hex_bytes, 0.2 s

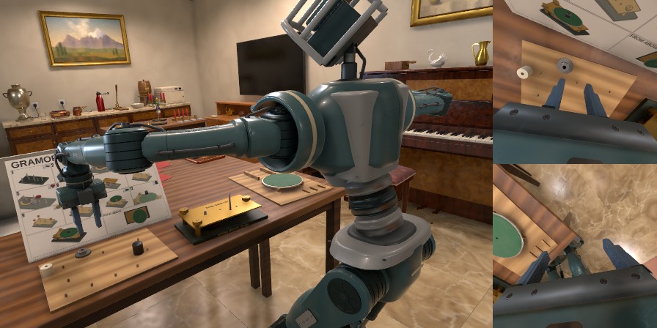R 391 297 1227, 0 100 -1, 100 0 7, 101. L -460 382 788, 0 100 -1, 74 0 67, 37. Base. Camera 1272, -2 28 96, 100 6 0

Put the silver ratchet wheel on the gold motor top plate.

80080080080080080014785F70B91281B802540A99800800800
